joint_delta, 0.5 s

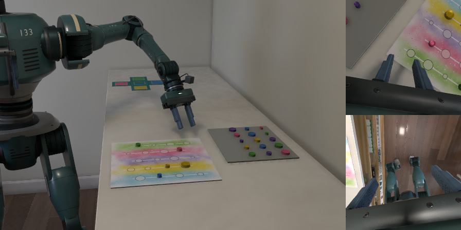R joints 114 28 -85 112 -65 96 -94, 347 -61 281, 0 0 -100, 0 -100 0, 110. L joints 82 128 -109 124 -102 31 2, 264 529 56, 58 5 -82, 7 -100 0, 39. Torso joints 417. Base. Camera 1334 -53 510, -85 42 -33, 45 90 0

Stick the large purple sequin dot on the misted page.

R498500498502498498501500 L568458486402357569770500 T502
